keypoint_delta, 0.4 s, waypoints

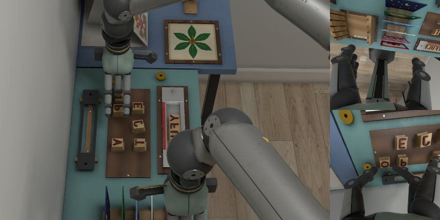R -65 1154 832, -1 100 -5, 1 -5 -100, 35, tips 0 -27 145, 23 100 131, 0 25 147, -23 103 129. L 77 964 397, 0 100 0, -9 0 100, 126, tips 0 76 145, 23 -74 147, 0 -74 147, -23 -74 147. Base. Camera 1214, 4 84 55, 100 -5 0

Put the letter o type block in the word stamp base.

R501525499499501495501501504t500500500i500502498m500500500r500500500 L500500500500500500500500500 B500500500
